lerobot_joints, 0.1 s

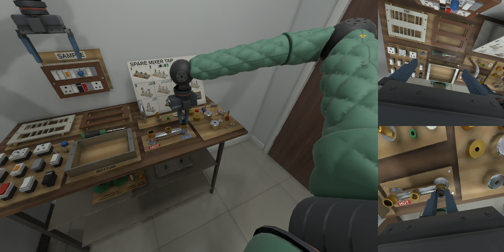R joints 120 52 -117 126 103 -78 67, 616 -210 928, 0 -1 -100, 1 -100 1, 20. L joints 122 36 -104 86 -65 98 -132, 827 186 1176, 0 0 -100, 0 -100 0, 110. Torso joints 522. Base. Head -23 38. Camera 141 -34 1293, 72 -31 -62, -39 -92 0
{"right_j1.pos": 120.3, "right_j2.pos": 52.1, "right_j3.pos": -116.8, "right_j4.pos": 125.9, "right_j5.pos": 102.9, "right_j6.pos": -78.0, "right_j7.pos": 67.3, "right_grip.pos": 18, "left_j1.pos": 122.2, "left_j2.pos": 36.1, "left_j3.pos": -103.7, "left_j4.pos": 85.8, "left_j5.pos": -65.1, "left_j6.pos": 97.6, "left_j7.pos": -131.7, "left_grip.pos": 100, "t1.pos": 522.3, "forward.pos": 0.0, "left.pos": 0.0, "turn_left.pos": 0.0, "pan.pos": -23.0, "tilt.pos": 38.0}

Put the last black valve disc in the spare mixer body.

{"right_j1.pos": 119.7, "right_j2.pos": 52.1, "right_j3.pos": -117.0, "right_j4.pos": 126.0, "right_j5.pos": 102.2, "right_j6.pos": -77.6, "right_j7.pos": 67.5, "right_grip.pos": 14, "left_j1.pos": 122.2, "left_j2.pos": 36.1, "left_j3.pos": -103.7, "left_j4.pos": 85.8, "left_j5.pos": -65.1, "left_j6.pos": 97.6, "left_j7.pos": -131.7, "left_grip.pos": 100, "t1.pos": 522.4, "forward.pos": 0.0, "left.pos": -0.1, "turn_left.pos": 0.0, "pan.pos": -23.0, "tilt.pos": 38.0}
